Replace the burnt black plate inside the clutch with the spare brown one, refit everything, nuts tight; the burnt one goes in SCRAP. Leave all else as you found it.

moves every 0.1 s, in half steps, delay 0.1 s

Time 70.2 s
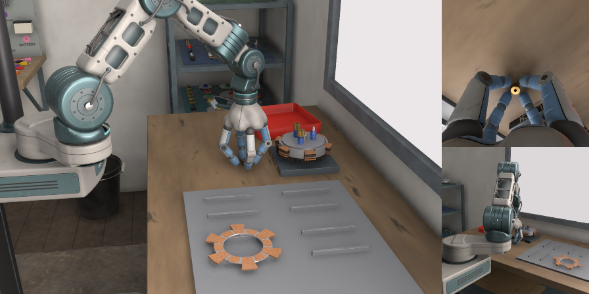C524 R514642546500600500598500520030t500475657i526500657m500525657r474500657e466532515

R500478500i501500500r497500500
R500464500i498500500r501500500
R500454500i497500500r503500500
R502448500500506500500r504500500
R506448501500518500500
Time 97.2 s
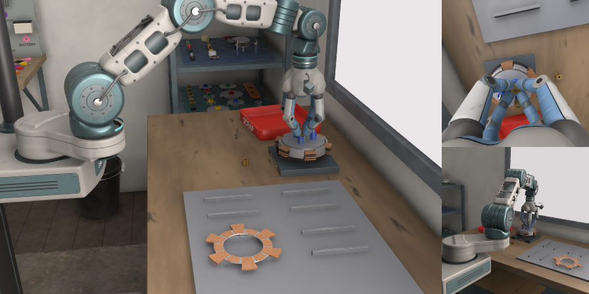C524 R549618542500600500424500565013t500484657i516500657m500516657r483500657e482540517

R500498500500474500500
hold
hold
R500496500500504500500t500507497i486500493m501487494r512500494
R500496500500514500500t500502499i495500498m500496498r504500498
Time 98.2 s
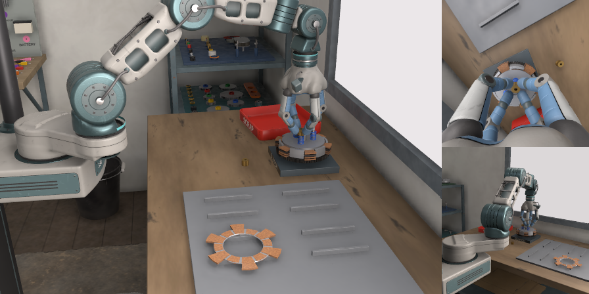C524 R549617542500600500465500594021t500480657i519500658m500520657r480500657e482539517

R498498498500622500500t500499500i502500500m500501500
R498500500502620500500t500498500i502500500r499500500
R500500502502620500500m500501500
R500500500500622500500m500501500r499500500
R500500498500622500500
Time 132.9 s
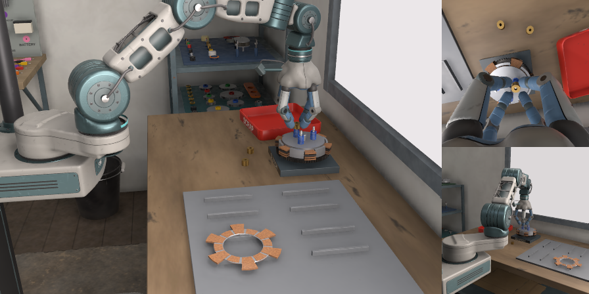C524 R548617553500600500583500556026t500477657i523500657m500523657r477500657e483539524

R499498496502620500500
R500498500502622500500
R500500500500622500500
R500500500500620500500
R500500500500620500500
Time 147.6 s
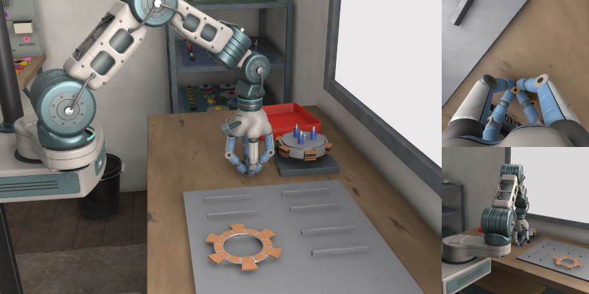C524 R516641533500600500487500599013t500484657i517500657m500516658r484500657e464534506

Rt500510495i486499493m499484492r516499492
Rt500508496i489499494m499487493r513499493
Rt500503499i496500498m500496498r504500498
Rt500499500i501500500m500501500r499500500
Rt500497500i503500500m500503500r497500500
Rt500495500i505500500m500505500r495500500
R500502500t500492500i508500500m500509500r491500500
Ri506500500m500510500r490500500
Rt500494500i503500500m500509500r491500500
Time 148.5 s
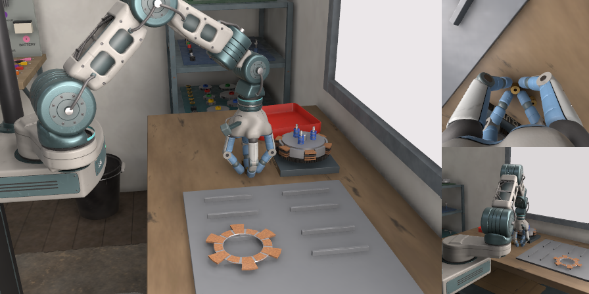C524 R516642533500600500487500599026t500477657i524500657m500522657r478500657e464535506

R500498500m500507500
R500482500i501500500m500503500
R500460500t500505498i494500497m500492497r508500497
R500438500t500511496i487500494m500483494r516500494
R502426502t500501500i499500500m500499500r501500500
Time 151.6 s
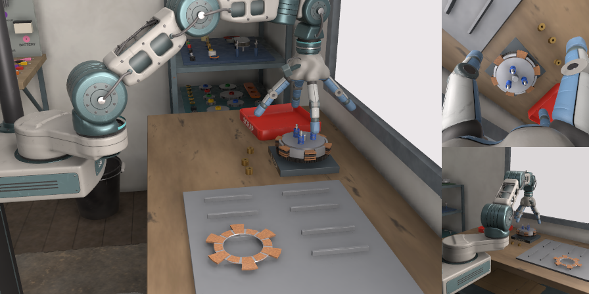C524 R551611548500600500487500599160t500408658i620500641m500592658r378500640e485543520

R500538500t500504501i501500500m500495502r500500499
R500542500t500509502i497500503m500487503r505500505
R500544500t500501501i500500499m500497501r500500501
R500542502t500505501i498500502m500492501r503500503
R500538500t500495498i502500498m500507497r497500497
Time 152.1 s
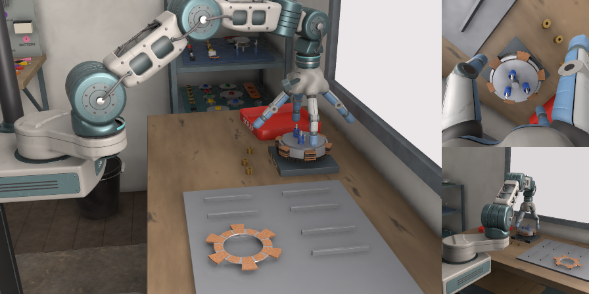C524 R551621548500600500487500599146t500416659i622500640m500581660r379500641e486545520

R500534500
R500524500
R500516500r499500499
hold
Rm500501500
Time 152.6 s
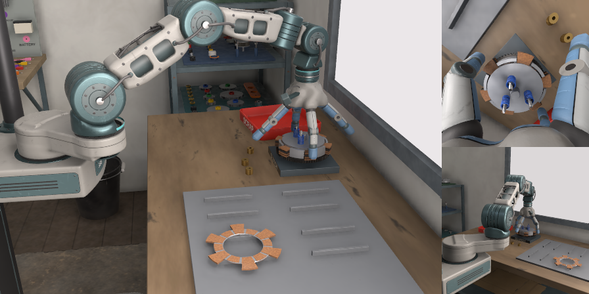C524 R552629548500600500487500599157t500412658i624500638m500587658r376500638e487548521

hold
hold
Rt500506500m500494500
Rt500512500m500488500
R500500498t500512500m500488500
Rt500502501m500496501
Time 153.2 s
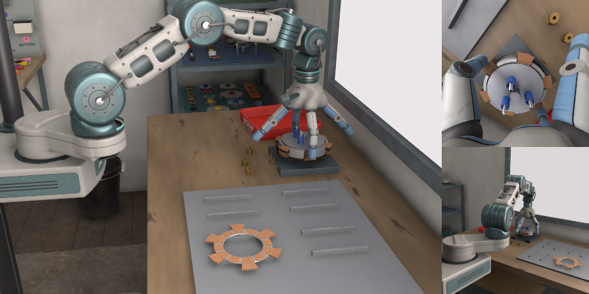C524 R552629548500600500487500599143t500419658i624500638m500581658r376500638e487548521

Rt500511503i498500502m500480504r504500504
Rt500523503i495500505m500461503r507500506
Rt500529501i493500506m500453500
R500494500i493500506r507500505
R500486500t500530500i493500506m500453498r507500505
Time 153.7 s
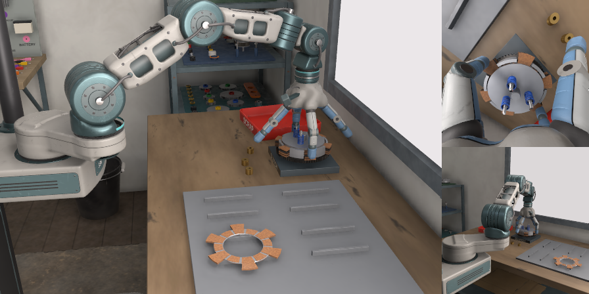C524 R551629548500600500487500599139t500422658i619500643m500580658r382500643e487548521

R500476500i493500505r507500505
R500468500i494500504r507500505
R500462500t500529501i495500503r507500505
R500460500i494500504r507500504
R498462500i493500504r507500504
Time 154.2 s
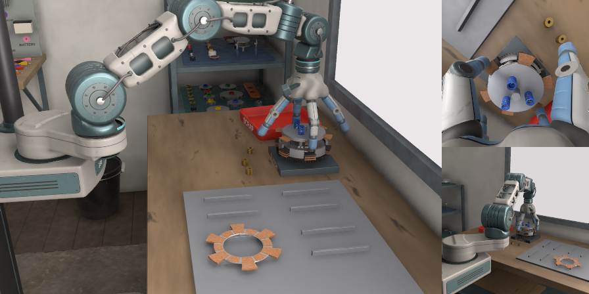C524 R552622548500600500487500599139t500422658i609500650m500580658r392500651e486545520

R498462502i493500504r506500503
R500462500i496500502r506500503e496496499
R502464498500502500500i496500502r505500503
R499468488500504500500
R499472478500506500500i496500502
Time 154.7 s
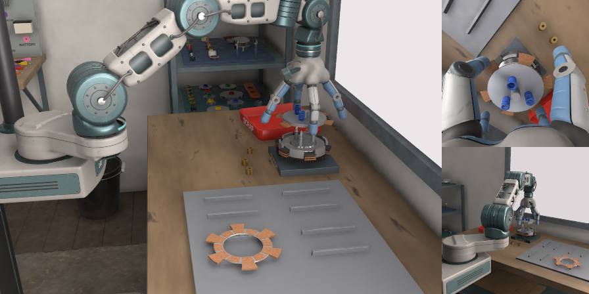C524 R552612547500600500488500599139t500422658i602500654m500580658r401500655e485543520

R498478455500512500500
R499482433500518500500
R499484416500524500500
R497488406500526500500
R498492402500526500500
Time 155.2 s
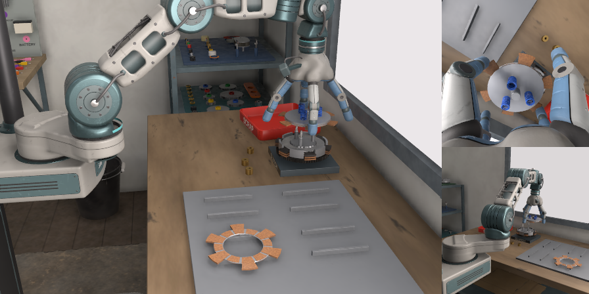C524 R551607531500600500504500600139t500422658i599500655m500580658r402500656e482539513

R498498400500526500500
R498506400500528500500e494500446
R499512404500526500500e492506446
R498522412500524500500
R497532425500522500500
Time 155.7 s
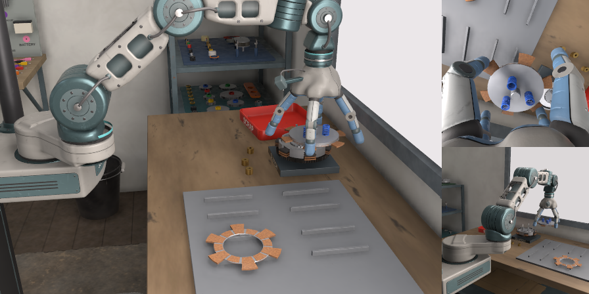C524 R551609505500600500528500596139t500422658i599500655m500580658r402500656e479538498

R498544447498514500500
R499554467498508500500
R499562486500504500500
R501562496
R500554500
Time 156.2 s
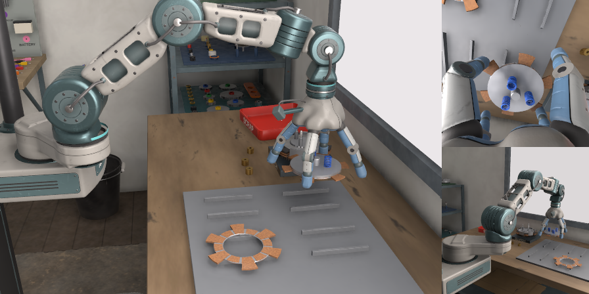C524 R550623495500600500537500593139t500422658i599500655m500580658r402500656e480541492

R500542502
R498522500
hold
R500498500
hold
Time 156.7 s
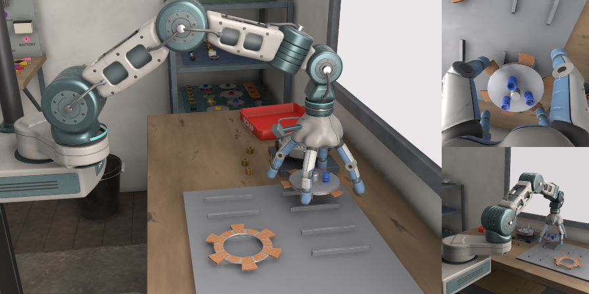C524 R550631495500600500537500593139t500422658i599500655m500580658r402500656e481543491

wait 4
R500506500
R500516498
R498522498500498500500
R498522498
R498520500500498500500
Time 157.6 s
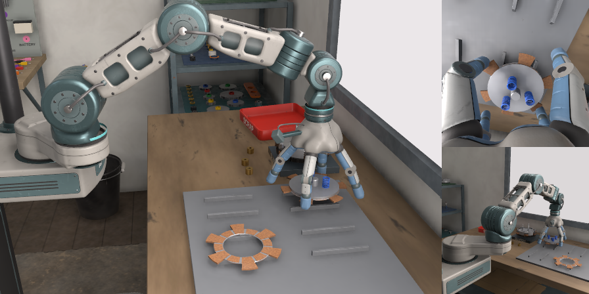C524 R550634494500600500537500593139t500422658i599500655m500580658r402500656e482545491

R498520500
R500516500
R500510500
hold
hold
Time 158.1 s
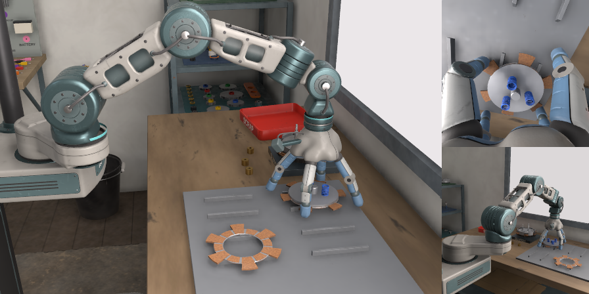C524 R550639494500600500536500593139t500422658i599500655m500580658r402500656e483546491

hold
R500500500t500515502i499500500m500476502
Rt500501500i501500500m500501500
Rt500498500i501500500m500502500
Rt500496500m500503500
Rt500490500i507500496m500507500r493500496
Rt500491500i515500490m500508500r486500492
Ri517500489m500504500r482500488
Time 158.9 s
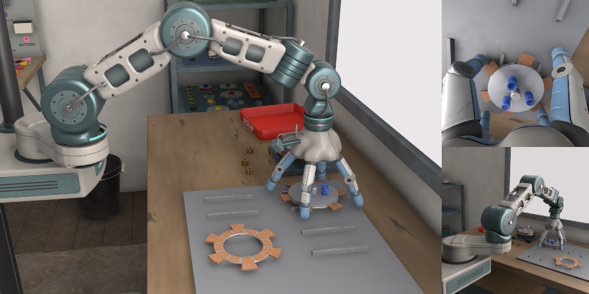C524 R550639494500600500536500593154t500414658i602500654m500587658r399500655e483546491

Rt500499500i514500490r482500488
R500498500i511500491r488500491
R500494500i508500493r492500493
R500480500r495500496
R500458500
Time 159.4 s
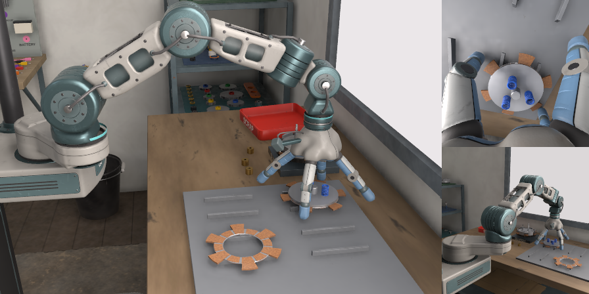C524 R550638495500600500536500593159t500411658i622500640m500589658r378500640e483546491

R500436500e485482497
R500418500i501500499
R499412506500498500500
R501412520500494500500
R502426545500488502500
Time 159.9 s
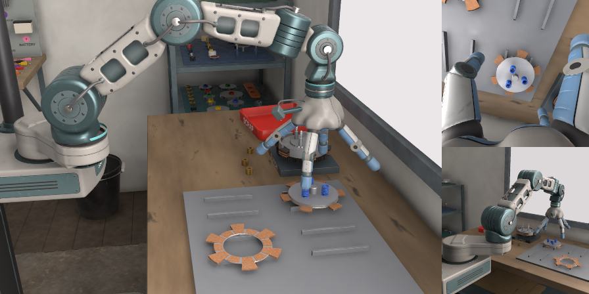C524 R550618496501600500535500594159t500411658i624500638m500589658r376500638e479540491

R501444569500482502500
R503466596498476500500
R503482614498470500500
R504496624500468500500
R504506624500468500500e517520564
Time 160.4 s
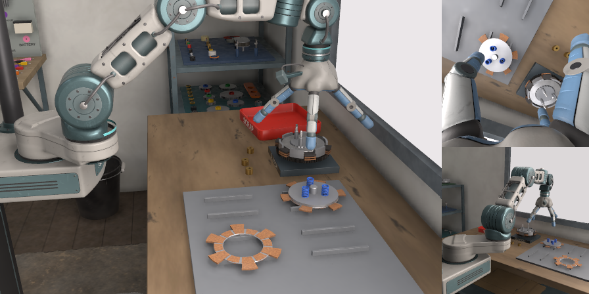C524 R551607519500600500515500599159t500411658i624500638m500589658r376500638e480537503

R502510616500468500500
R501514604500472500500
R502514582500478500500
R502514553502486500500
R500508529502492500500
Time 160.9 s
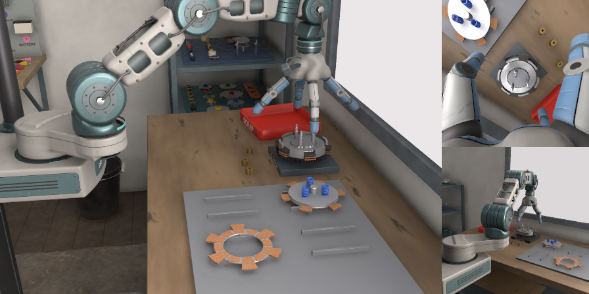C524 R551610546500600499490501599159t500411658i624500638m500589658r376500638e484542519

R500504510
hold
hold
hold
hold
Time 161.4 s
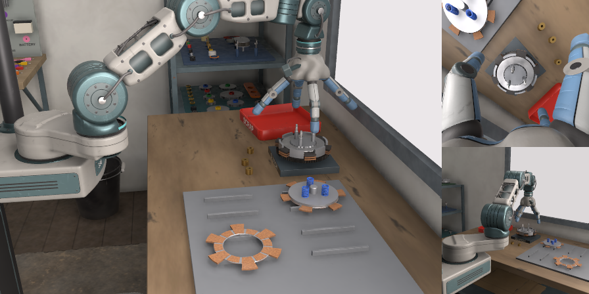C524 R552611548500600500488500599159t500411658i624500638m500589658r376500638e485543521

hold
hold
R500512500t500502501i500500501m500497501
R500526500t500509503i497500503m500486504r502500502
R500534498t500504501i499500501m500494502r501500500
R500536498t500510502i495500504m500484503r503500502
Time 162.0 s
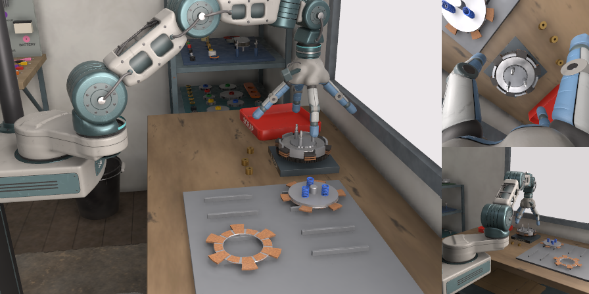C524 R552615548500600500488500599147t500416660i623500639m500582660r377500639e485543521

R500538498t500516502i493500506m500474502r506500505
R500540500t500494498i502500498m500509497r498500499
R500538500
R498536500
R498532500
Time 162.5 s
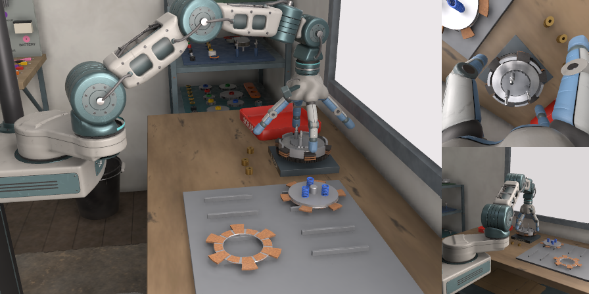C524 R552625548500600500488500599150t500414658i622500639m500583660r377500639e486546520

R500526500
R502518500
R500512498
hold
R500502500
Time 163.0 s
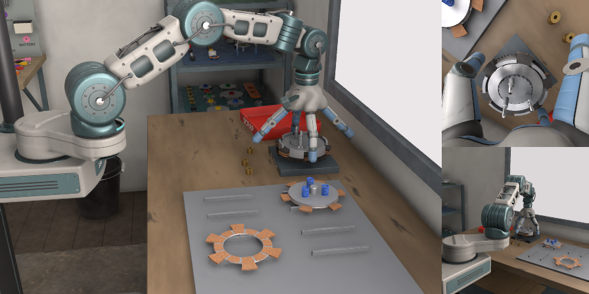C524 R551631548500600500488500599157t500412658i624500638m500588658r376500638e487548521

hold
hold
R500498500t500505500m500495500
Rt500511500m500489500
R500498502t500511500
Rt500502500m500500499
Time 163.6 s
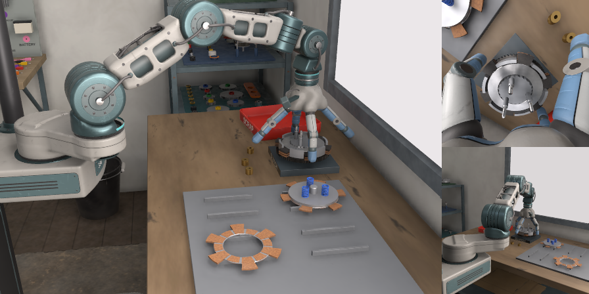C524 R551631548500600500488500599147t500417658i624500638m500583658r376500638e487548521

Rt500508502i497500503m500485503r502500502
R500498500t500520503i495500504m500466503r505500504
Rt500529502i493500506m500453501r507500506
Ri493500505m500455500r507500506
R500492498t500531500i493500505m500453498r507500505
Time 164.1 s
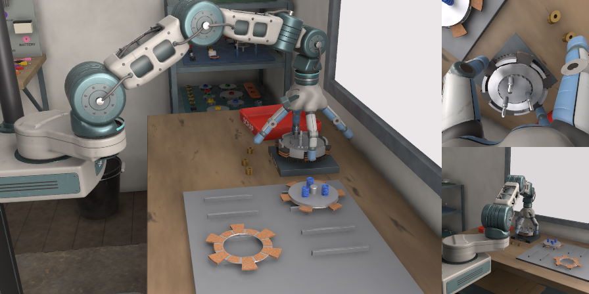C524 R552630548500600500488500599140t500421658i619500642m500579658r380500642e487548521

R500484498i493500505r507500505
R500474500i493500505r507500505
R500468502i493500505r507500505
R500462500i493500504r507500505e495494497
R500458500i493500504r506500504
